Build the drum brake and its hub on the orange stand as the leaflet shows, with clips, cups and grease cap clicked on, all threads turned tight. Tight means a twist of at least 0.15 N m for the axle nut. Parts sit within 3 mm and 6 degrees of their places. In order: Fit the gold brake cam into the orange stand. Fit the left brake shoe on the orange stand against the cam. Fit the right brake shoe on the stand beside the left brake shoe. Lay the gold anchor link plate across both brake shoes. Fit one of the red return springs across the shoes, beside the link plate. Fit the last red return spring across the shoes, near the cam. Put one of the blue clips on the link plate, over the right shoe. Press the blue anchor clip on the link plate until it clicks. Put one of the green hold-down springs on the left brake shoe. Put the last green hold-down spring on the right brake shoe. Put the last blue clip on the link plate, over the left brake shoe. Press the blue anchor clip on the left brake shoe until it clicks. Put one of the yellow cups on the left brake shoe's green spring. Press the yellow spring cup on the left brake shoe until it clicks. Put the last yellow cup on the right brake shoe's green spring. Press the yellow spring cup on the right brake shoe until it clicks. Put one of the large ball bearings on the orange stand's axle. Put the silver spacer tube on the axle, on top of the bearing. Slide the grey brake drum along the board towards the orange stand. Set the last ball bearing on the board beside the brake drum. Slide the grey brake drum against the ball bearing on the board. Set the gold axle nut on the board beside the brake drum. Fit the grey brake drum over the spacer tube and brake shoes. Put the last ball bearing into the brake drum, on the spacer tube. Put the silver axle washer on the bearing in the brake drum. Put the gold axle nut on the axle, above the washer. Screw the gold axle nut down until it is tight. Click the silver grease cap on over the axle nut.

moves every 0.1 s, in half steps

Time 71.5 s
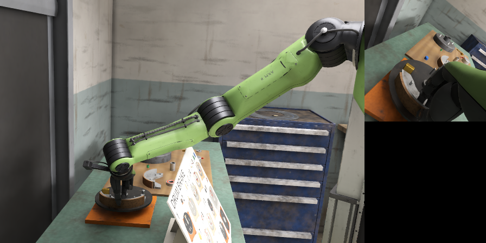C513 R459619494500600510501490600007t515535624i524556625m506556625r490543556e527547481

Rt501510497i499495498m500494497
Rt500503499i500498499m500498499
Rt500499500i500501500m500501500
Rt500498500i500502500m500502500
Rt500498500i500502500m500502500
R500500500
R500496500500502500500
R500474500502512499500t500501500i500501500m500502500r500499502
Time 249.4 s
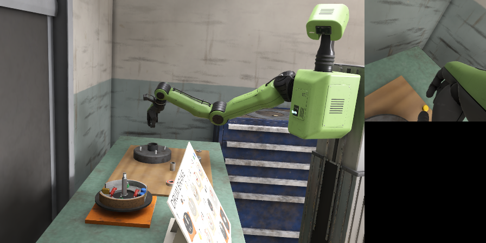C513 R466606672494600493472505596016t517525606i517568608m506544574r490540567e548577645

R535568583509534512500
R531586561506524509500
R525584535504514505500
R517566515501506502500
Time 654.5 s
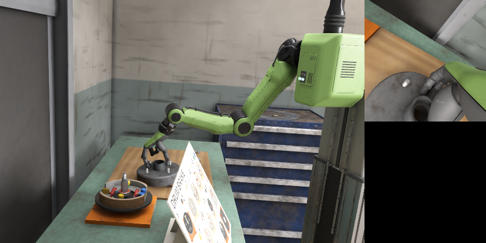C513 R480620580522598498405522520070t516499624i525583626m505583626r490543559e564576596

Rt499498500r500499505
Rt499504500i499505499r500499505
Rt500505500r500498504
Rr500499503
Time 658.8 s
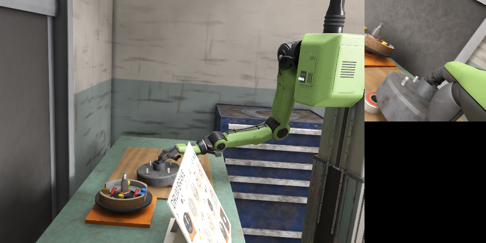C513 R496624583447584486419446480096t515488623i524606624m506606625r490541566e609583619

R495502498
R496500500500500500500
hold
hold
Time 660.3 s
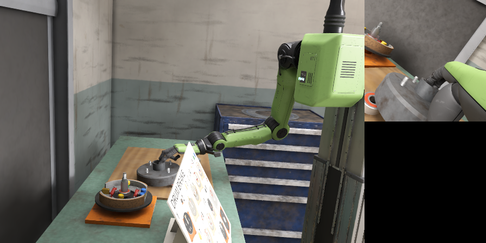C513 R495624583447584486419445480095t515486622i523599626m506594625r490541566e608583619

Rt500519504i500495501m500496500r500500497
Rm500495500
Ri500494501m499493500r500500497
Rt500517503i500493501
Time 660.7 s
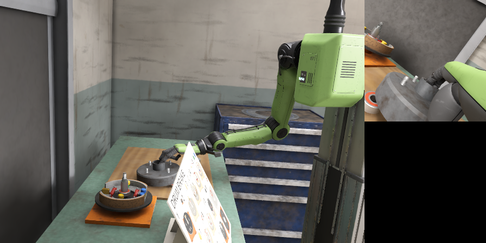C513 R496624583447584487419446480092t515490623i523598626m507594625r490541562e608583619

Rt500518503i500493501m499492500
Rt500520503i500493501r500501499
hold
Rt501522504i500492502m499490500r500500499
Rt501523504i500491502r500500499
Rt501525504m499489500
hold
Rt501527503i500489501m499488499r500500499
hold
Rt501529503i500488502m499487499
Rt501530503i500488502
Rt501532503i500487502m499486499r500501499
hold
Rt502534503i500485502m499485499
Rt502535503r500500499
Rt502537502i500484501m499484498
hold
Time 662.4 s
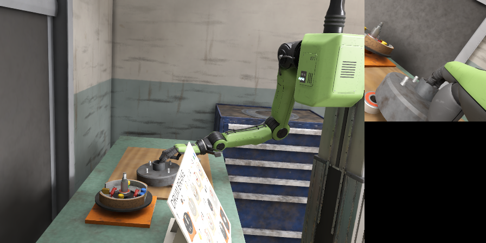C513 R496624583447584486419446480090t515490624i523596626m507593625r490542558e608583619

Rt502539502i500484502m498483498r500500499
Rt502540502i500484502m498482498
Rt502542501i500483502
R497498497501500497500
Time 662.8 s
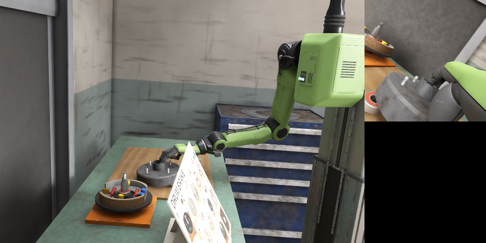C513 R496624583447584487419446480089t515490624i522597626m507593625r490542557e608583619

R497494497501502497500t502544501i501481502m498481498r500501499
R497492497501502497500
R496490495502502495500
R495486493502504493500
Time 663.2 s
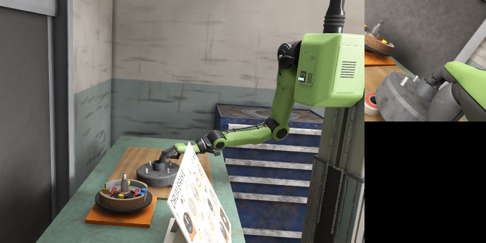C513 R496624582450586488417449480088t515490624i523595626m507592625r490543556e608584618

R493482492501504491500
R493482492503506490500t505544500
R490480491502506493500
R487478490502504493500
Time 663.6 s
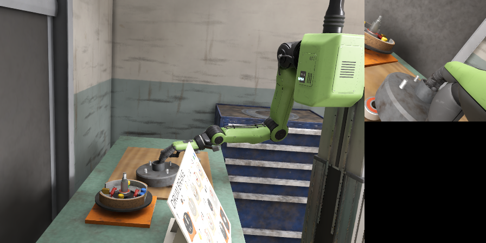C513 R496622580458590492411457483080t514495624i522592627m507588626r490543556e606584616

R486476493500504496500t506541500i501485501m497484497
R486476497500504496500
R489476500499504498500
R492480501500502500500
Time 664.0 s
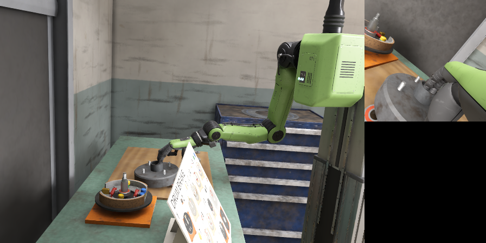C513 R494620578464593494408464485075t516498625i522590627m506587626r490543556e603585613

R493484505
R493484505500500504500
hold
Rt500537499
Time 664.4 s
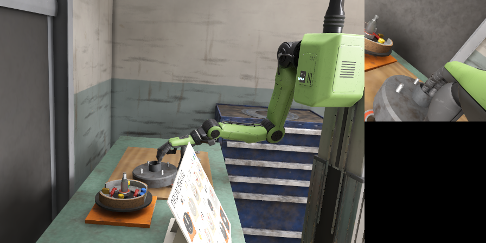C513 R493617578463593494409462485052t518515627i523583628m505580624r490543556e602585612

Rt500536496i501487499m500485497
Rt501530486i499478493m501480495
Rt502529485i498472491m501474494
Rt497491504i501494500m501502504r500497510
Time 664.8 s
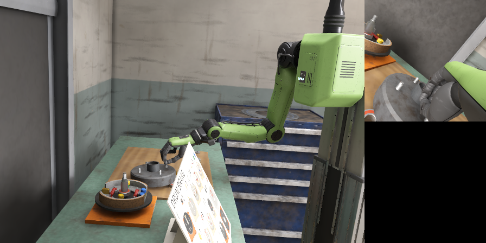C513 R493618579463593494409462486000t518552615i522559622m506554619r490543557e602585613

Ri501504503m500505506
Rt497485507i501502502m500503504
Rt499499502i500497501m500496501
Rt500505500i500496500m500495500
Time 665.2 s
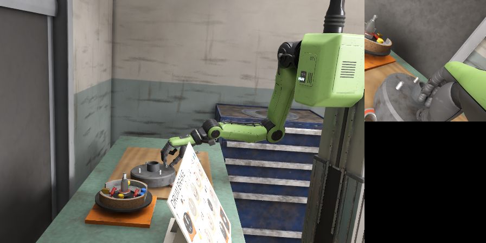C513 R493618579463593494409462486009t515536625i524561626m506559626r490540566e602585613

Rt500505500i500495500m500495500
Rt500505500i500494500m500494500
R499492498t500504500i500495500m500495500
R495470498497504499500t500503500i500494500m500495500
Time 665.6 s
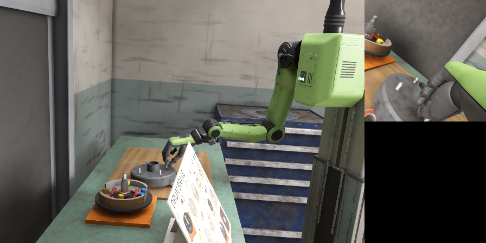C513 R493616579463593494408462486000t515542625i524554626m506553626r490540566e602585613

R493466498t501509497i499495498m500496498r500500499
R497484499t503523490i497489495m499489494r500500497
Rt503529486i497487494m499486492
Rt502519492i498491496m499491495r500500497
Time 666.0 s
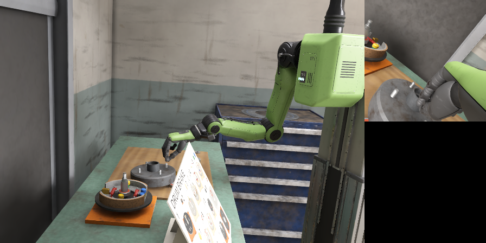C513 R492613579463593494408463488000t515548623i524552625m504548624r490540563e600585614

R496500500499502498500t501509497i499496499m501496498r500500497
R488504496497504497500t500498500i500499500m501502501r500500497
R485504495494506496500t499499500r500500497
Rt499500499i500498499m500501500r500501498
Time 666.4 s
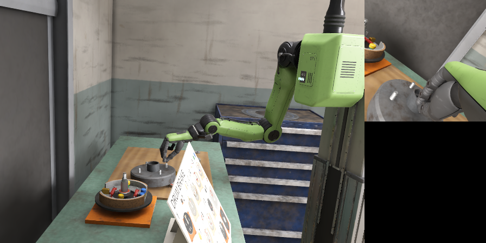C513 R490613578465593493407464492000t516545623i525554626m505550625r490540559e598585612

hold
Rr500501500
Rr500500501
hold
Rr500500501
R499502503
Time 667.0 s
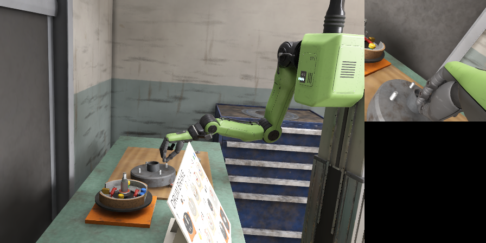C513 R490613578465593493407464492000t516545623i525554625m506550624r490541560e598585612

Rt499500500
R500500500m499501501
hold
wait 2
Rt499489502i501508502m500510502r500500501
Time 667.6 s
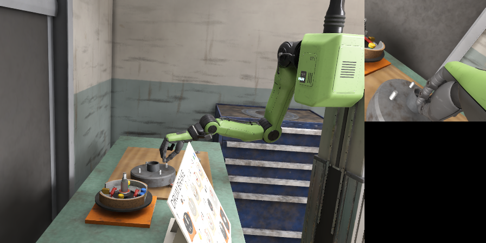C513 R490614578465593493407464492000t516545623i525553625m505550625r490541560e598585612

Rt499466504i502528504m501533504r500499504
Rt499450501i501544501m501543502r500499505
Rt500459498i500532499m501538498r500499504
Ri497521496m501522496
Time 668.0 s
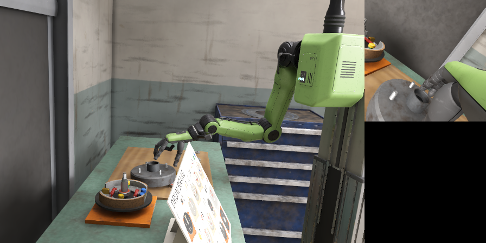C513 R490614578465593493407464492079t515499626i526593628m505593628r490540565e598585612

Rr500500501
hold
hold
R500512500
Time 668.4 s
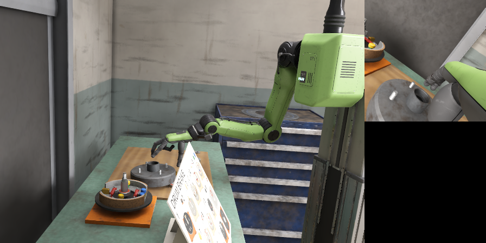C513 R490614578465593493407464492096t515491624i524602625m506603625r490540566e598585612

R503524501500498500500
R503526501
R503520501
R500516500
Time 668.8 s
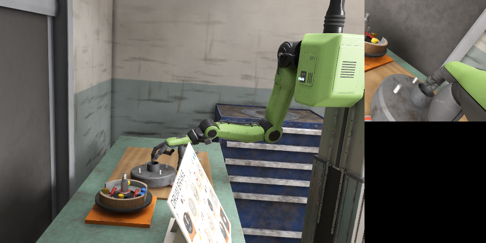C513 R491618579465593492407464491096t515491624i524603625m506603625r490540566e599585612

R499512498
R497508499
R497506499
hold
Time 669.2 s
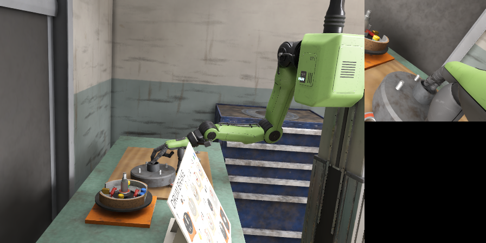C513 R490621578465593492407465491096t515491624i524603625m506603625r490540566e599585611

R500502500
Rt500506501i500498500m500496500
R500500500t500507501i500497500m500495500
Rt500506500i500496500m500495500
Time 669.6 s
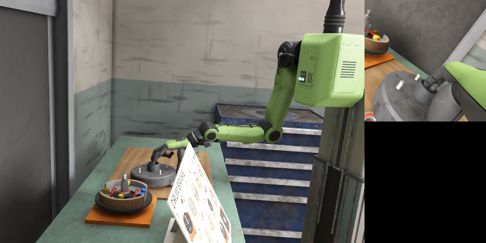C513 R490621578465593492407465491091t515494624i524601626m506601625r490540566e599585611

Rt500499500i500496500m500495500
R499498498501498502500t500499500i500496500m500495500
Ri500496500m500495500
R500500500500500500500i500496500m500495500
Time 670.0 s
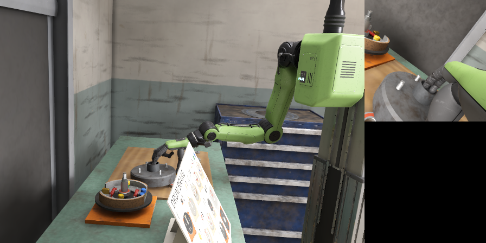C513 R490621578464593492407464490085t515494624i524594626m506593625r490540566e599585611

Ri500496500m500495500
Ri500496500m500495500
Ri500496500m500495500
Ri500496500m500495500
Ri500496500m500501500
Ri500496500
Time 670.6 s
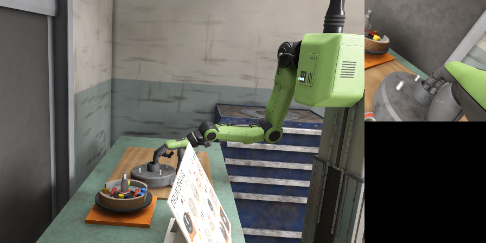C513 R490621578465593492407464490079t515494624i524587626m506588625r490540566e599585611

Rt500508502i500499500m500497500
Rt501524502i499491500m500488499r500500498
Rt502539500i499484499m500482497r500500497
Rt502543497i499481498m499481495r500500497
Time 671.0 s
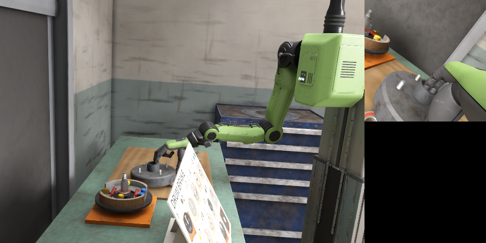C513 R490621578465593492407464490074t514497625i523586626m507585626r490540564e599585611

R498500501i500480498m499481496r500500497
Rr500500497
Rt503541497r500500497
Rr500501497
hold
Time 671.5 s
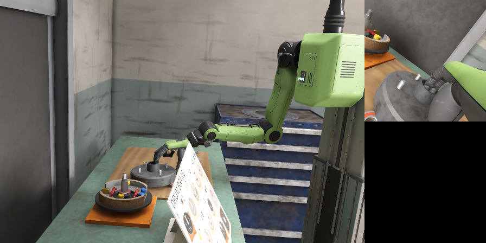C513 R490621578466594493407465490072t514498625i523586625m507585625r490541559e599585610

Rr500501497
hold
hold
Rt504541497r500501499
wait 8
R498498501500498504500
R500496500
R501494502498498507500
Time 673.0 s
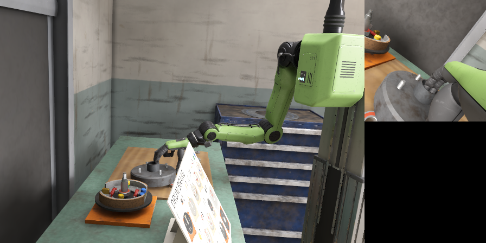C513 R490621578466594493407465490072t514498625i522586625m507585625r490542556e599585610

hold
R501492502498498507500t505541497m497481495r500501500
R501490502499498509500
R498488501501496508500
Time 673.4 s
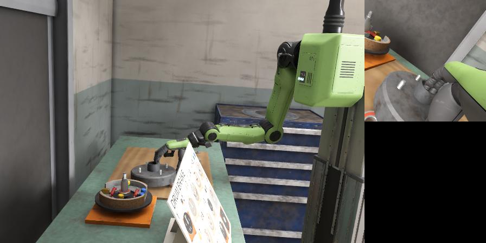C513 R491621578464593492408463490073t515498625i522586625m506585626r490543556e600585611

R496486501502498506500
R496484501501500504500
R496482500501500504500
R494480500503500503500t503541497m499482496
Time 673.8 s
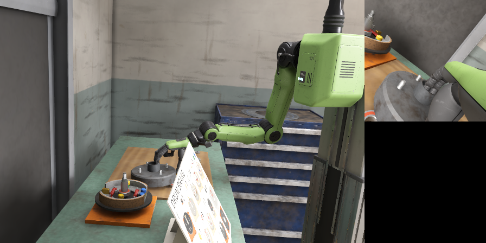C513 R491621578465594493407465488073t515497625i522586625m506584626r490543556e599586610

R494480500503500501500
R494480500
R494480502501500504500
Rt501542497i501483498m498484496
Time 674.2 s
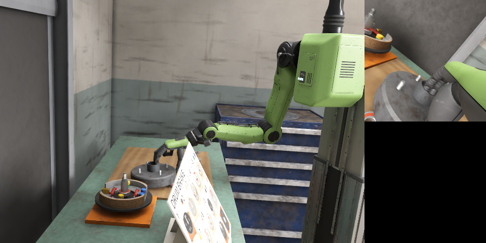C513 R490620578468595495406467488072t516497625i522584626m507583626r490543556e598586609

hold
hold
R501482502
hold
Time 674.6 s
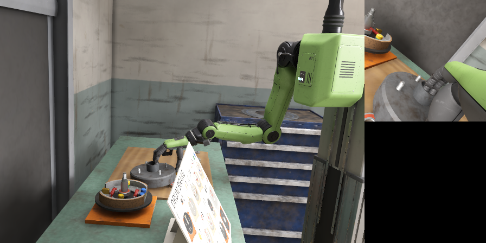C513 R490620577468595496406468488072t515496625i522584626m506583626r490543556e597586609

hold
R501484504500500504500
R499482503
R499480503500500504500
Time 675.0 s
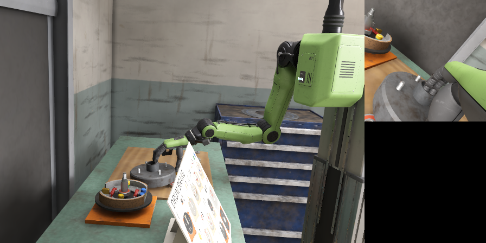C513 R489619577469595496406469488072t515497625i522584626m506583626r490543556e597586609

R499482503499500503500
R500482504
R501482504500500504500
hold
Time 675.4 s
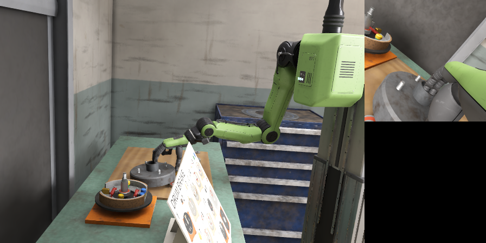C513 R489619577470595497405470488072t515497625i522584626m506583626r490543556e596586608

Rt501542497i502483498
hold
hold
hold
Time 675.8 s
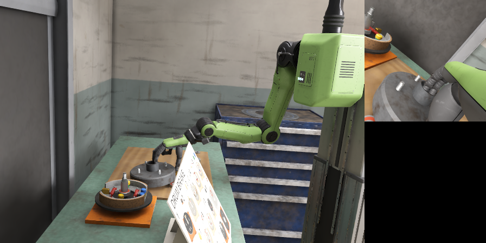C513 R489619577470595497405470488072t514496624i523584626m507583626r490543556e596586608

R500482504500500504500
R499480503501500502500
R498480501501500502500
R498480501501502502500
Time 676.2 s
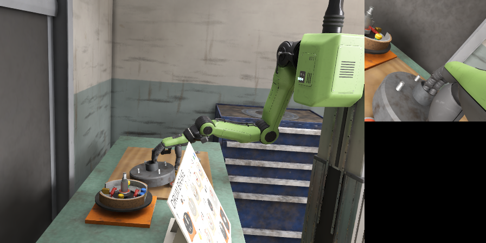C513 R489618577472596498405472488072t514496624i523584626m507583626r490543556e594586607

R498478501500502500500
R500466500500502500500
R498466501503502501500
R497470499503502501500t503543497i499483498m499483495
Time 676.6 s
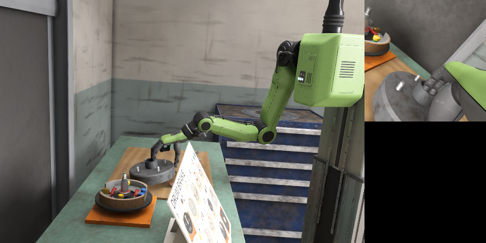C513 R488615576477597499403477490072t514497624i523584626m507583626r490543556e591585606

R497478499500502500500
R497478499501502502500
R499480503501502502500
R501482502
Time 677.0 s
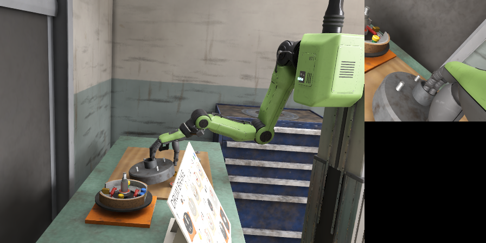C513 R487614575480598500402480491072t514497625i522584626m507583626r490543556e589585604

R501482502
hold
hold
hold
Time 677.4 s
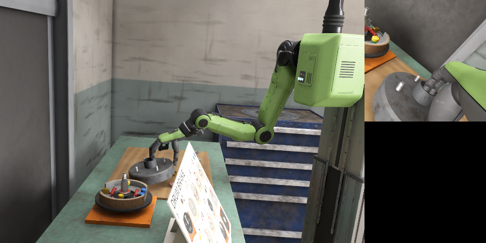C513 R487613575480598500402480491072t514497625i522584626m507583626r490543556e588585604

hold
hold
R504482505
R505480507
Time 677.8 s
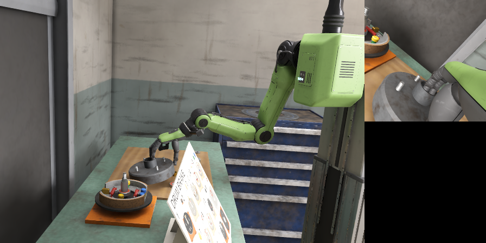C513 R487613575480598500402480491072t514497625i522584626m507583626r490543556e588585604

hold
R504482505
hold
R503484503
hold
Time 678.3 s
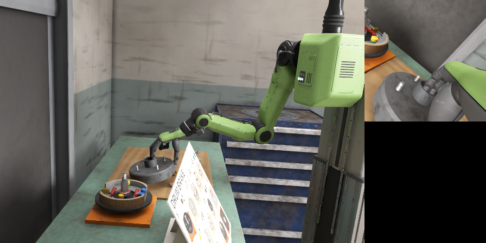C513 R487613576480598500402480491072t514497625i522584626m507583626r490543556e588585604

R503484503
R501480504
R501478502500502506500
R501476502500502504500
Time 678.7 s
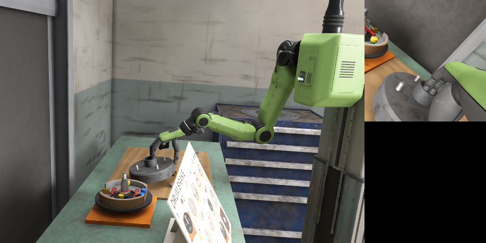C513 R487612576480598500402480492072t514497625i522584626m507583626r490543556e588585604

R503474501
R503472503500502504500
R501470502500502504500
R501470502501502502500
